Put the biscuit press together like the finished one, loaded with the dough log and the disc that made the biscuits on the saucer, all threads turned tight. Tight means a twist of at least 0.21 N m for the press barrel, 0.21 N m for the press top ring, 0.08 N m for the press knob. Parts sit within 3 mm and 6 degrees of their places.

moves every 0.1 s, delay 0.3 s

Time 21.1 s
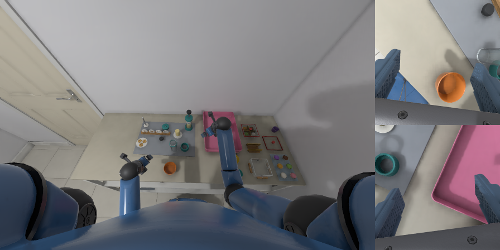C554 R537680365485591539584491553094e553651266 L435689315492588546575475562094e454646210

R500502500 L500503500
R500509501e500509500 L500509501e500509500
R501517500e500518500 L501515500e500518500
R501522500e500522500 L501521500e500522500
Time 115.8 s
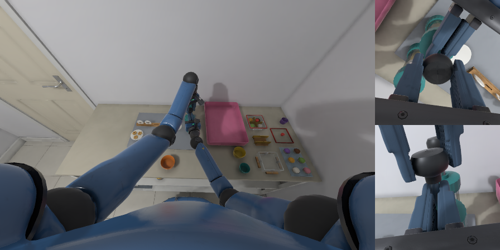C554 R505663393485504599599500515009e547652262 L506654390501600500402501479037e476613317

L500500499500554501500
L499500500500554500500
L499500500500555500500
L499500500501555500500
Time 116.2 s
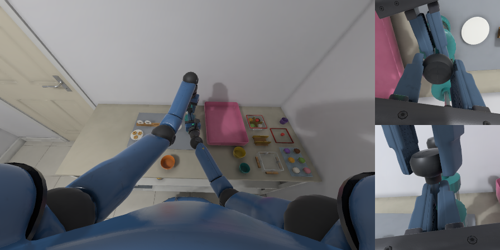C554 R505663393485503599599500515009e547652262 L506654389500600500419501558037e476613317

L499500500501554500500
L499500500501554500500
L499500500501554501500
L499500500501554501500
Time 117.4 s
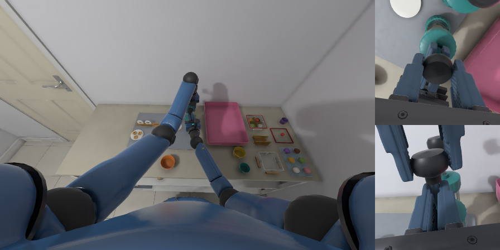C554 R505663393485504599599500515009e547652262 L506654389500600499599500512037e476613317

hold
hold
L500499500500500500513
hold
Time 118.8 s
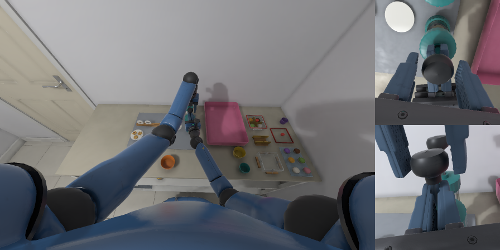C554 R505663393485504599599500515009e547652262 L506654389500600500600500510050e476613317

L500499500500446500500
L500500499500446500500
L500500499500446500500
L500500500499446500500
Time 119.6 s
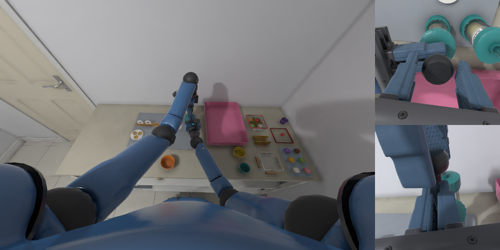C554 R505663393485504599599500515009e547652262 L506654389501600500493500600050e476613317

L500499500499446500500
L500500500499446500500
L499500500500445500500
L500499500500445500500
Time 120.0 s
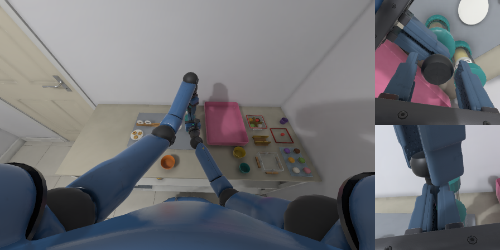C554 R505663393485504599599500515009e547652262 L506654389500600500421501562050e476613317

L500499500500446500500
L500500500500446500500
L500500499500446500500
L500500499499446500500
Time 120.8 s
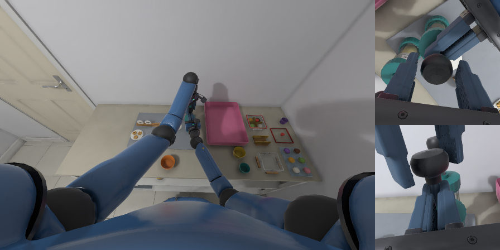C554 R505663393485504599599500515009e547652262 L506654389500600499447500415050e476613317

L500500500500446500500
L500500500500446500500
L500500500500447500500
L500500500500457500500
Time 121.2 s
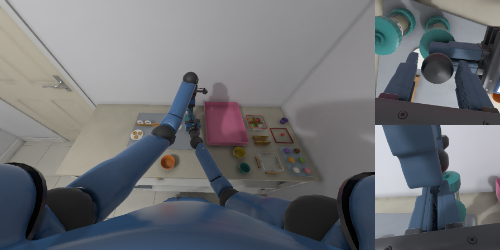C554 R505663393485504599599500515009e547652262 L506654389501600500527500404050e476613317

L500500500500470500460
L500500500500484500460
L500500500500495500460
hold
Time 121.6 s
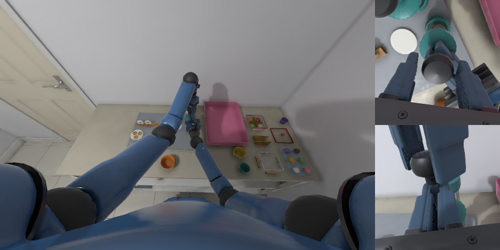C554 R505663393485504599599500515009e547652262 L506654389501600500582499443050e476613317

hold
L500499500500500501462
L500499500500502500500
L499499500500512500500
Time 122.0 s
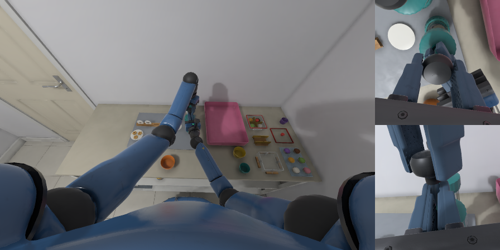C554 R505663393485504599599500515009e547652262 L506654389501600500583500444038e476613317

L499499499500524500500
L500499500500538500500
L500499500500549501500
L500499500500553500500
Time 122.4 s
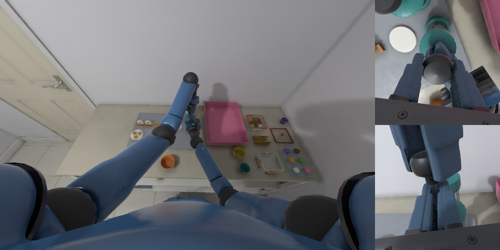C554 R505663393485504599599500515009e547652262 L506654389501600500571500430037e476613317

L499499499500554500500
L499499499500554500500
L500500500500555500500
L500500500500554501500
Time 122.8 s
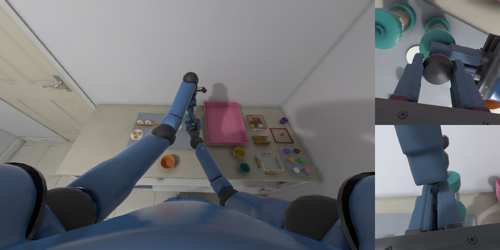C554 R505663393485504599599500515009e547652262 L506654389501600500490500401037e476613317

L500499500501554500500
L499499500501555500500
L499500500501554500500
L499500500501554500500
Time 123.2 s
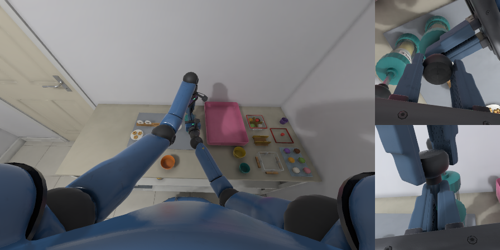C554 R505663393485504599599500515009e547652262 L506654389501600499426500433037e476613317

L500500500501555500500
L500500500501555501500
L500500500501554500500
L500500500501554500500
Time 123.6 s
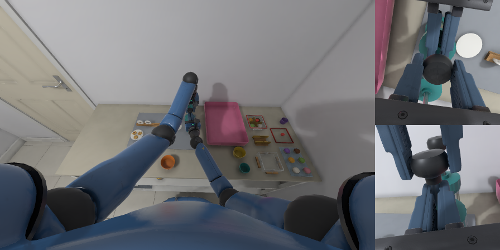C554 R505663393485503599599499515009e547652262 L506654389501600499402501521037e476613317

L500500500501554500500
L500500500501554500500
L500500500501555500500
L500500500500554500500
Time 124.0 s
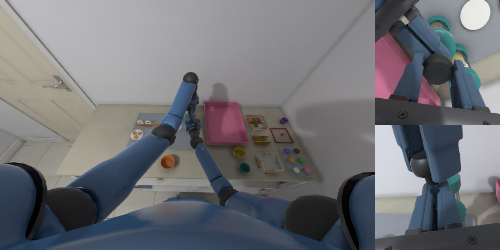C554 R505663393485503599599500515009e547652262 L506654389500600499441501581037e476613317

L500500500500554500500
L499500499501555500500
L499500499501555500500
L500500500500554500500
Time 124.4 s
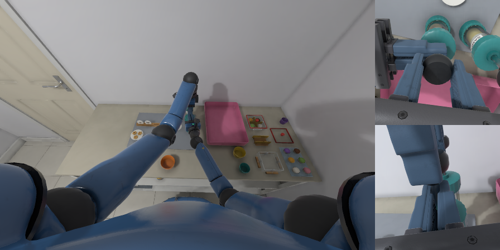C554 R505663393485504599599500515009e547652262 L506654390500600499520501598037e476613317

L500500500500554500500
L500500500500554500500
L500500500500553500500
L500500500500543500500
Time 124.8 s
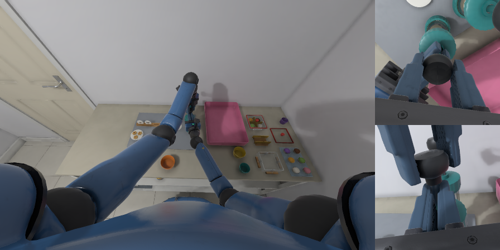C554 R505663393485504599599500515009e547652262 L506655389500600500591500541037e476613317

L499500499500531500500
L499500499500517500500
hold
hold
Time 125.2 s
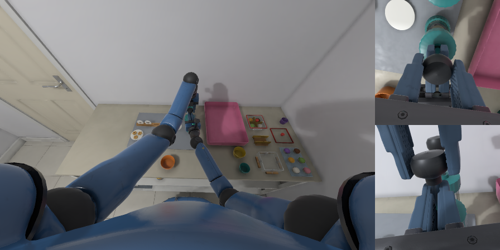C554 R505663393485504599599500515009e547652262 L506655389500600500599500487037e476613317

L500499500500500500513
hold
hold
hold
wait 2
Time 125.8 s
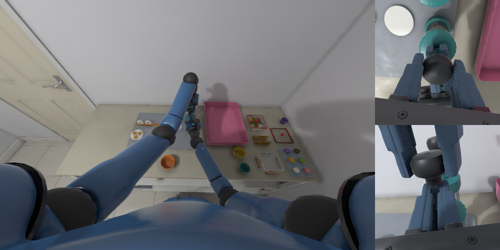C554 R505663393485504599599500515009e547652262 L506655389500600500598500482037e476613317

L500500500500498500500
L500500499500488500500
L500500499500475500500
L500500500500461500500
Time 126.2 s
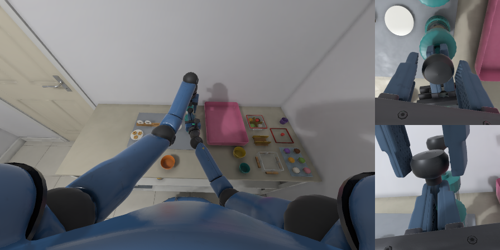C554 R505663393485504599599500515009e547652262 L506655390500600500599500484050e476613317

L500500500500451500500
L500500500500447500500
L500500500499446500500
L500500500499445500500
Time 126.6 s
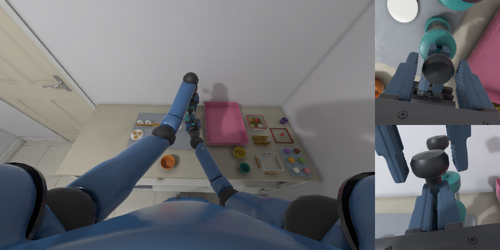C554 R505663393485504599599500515009e547652262 L506655389500600500592500538050e476613317

L500499500500447500500
L500499499500457500500
L500499499500468500460
L500500500500483500460
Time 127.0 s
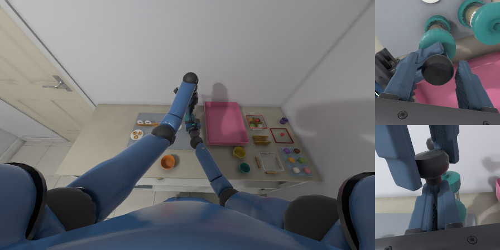C554 R505663393485504599599500515009e547652262 L506655389501600500527500596050e476613317

L500500500500495500460
hold
hold
L500500499500500500462
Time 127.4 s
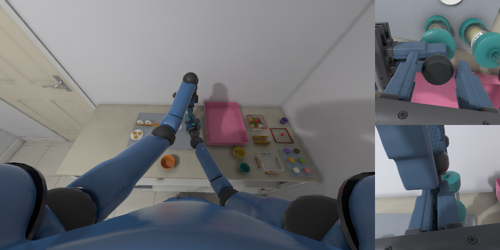C554 R505663393485504599599500515009e547652262 L506654389501600500505500600042e476613317

L500500500500502501500
L500500500500512501500
L500500500500525500500
L500500499500539500500
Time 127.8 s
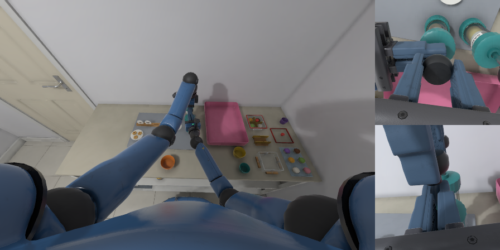C554 R505663393485504599599500515009e547652262 L506654389500600500508500600037e476613317

L500501499500549500500
L500501499500554500500
L500501499500555500500
L500501499500555500500
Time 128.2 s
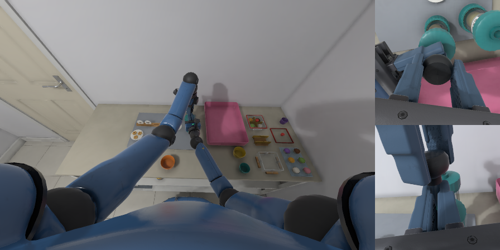C554 R505663393485504599599500515009e547652262 L506655389500600500566500575037e476613317

L499501499500553500500
L499501500500544500500
L499501500500531501500
L499501500500517501500
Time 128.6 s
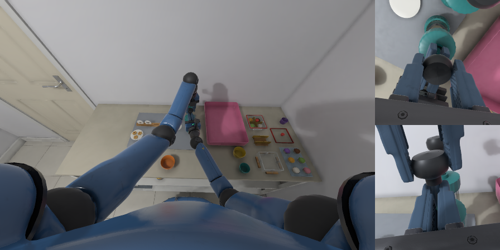C554 R505663393485504599599500515009e547652262 L506655389501600500599499512037e476613317

hold
hold
R500499500500500500521 L499501500500500500513
hold
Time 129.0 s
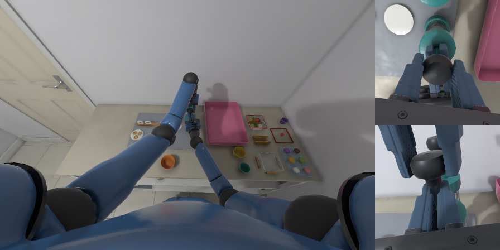C554 R505663393485504599599500515009e547652262 L506655389500600499599499483037e476613317

hold
hold
hold
hold
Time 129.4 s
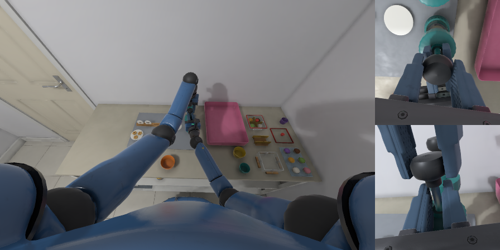C554 R505662393485504599599500515030e547652263 L506655389501600499598499483041e476613317

R500500498 L500498500
R501500493 L500494500
R502499487 L500489499501500500500
R504498476 L500482498505498500500
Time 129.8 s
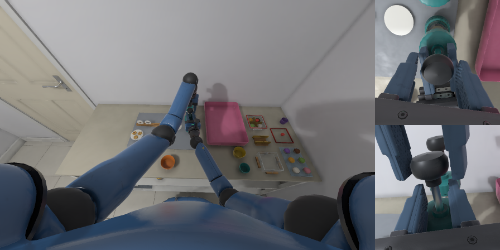C554 R505663393485504599599500515030e547652262 L505655389500600499599499483050e476613317

R505497466 L499479496509495500500
R505495465 L496483492515492499500
R505493468 L494487489521489497500
R504493473 L492489485523488496500
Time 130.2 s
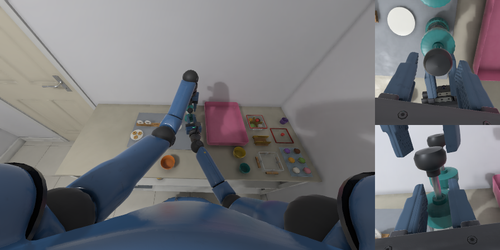C554 R507662382485504599599500515030e551654253 L505648389500600507599500486050e476616315

R503495481 L488489477523488496500
R502496488 L485490470522490495500
L485493468516493496500
L487495471510495497500
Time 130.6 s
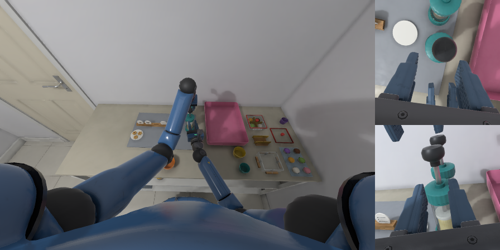C554 R509660371485504599599500515030e556654243 L501642382502592540600497504050e472634299

R500500500 L492497480506497498500
L495499489503498499500
hold
L500500499
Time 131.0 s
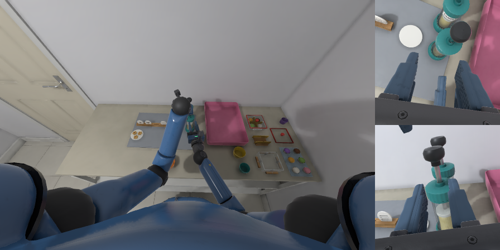C554 R509659369485504599599500515030e557654242 L496640369503582557599489511050e467644284

hold
hold
hold
hold
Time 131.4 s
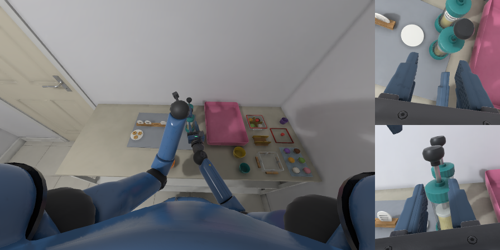C554 R509659369485504599599500515030e557654241 L495640368502582557599489511050e466645282

hold
hold
L500500500
hold
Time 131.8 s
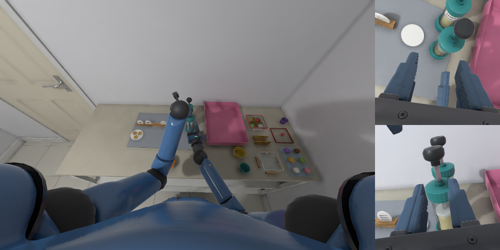C554 R509659369485504599599500515030e557654241 L495640368502582557599489511050e467645282

hold
hold
hold
hold
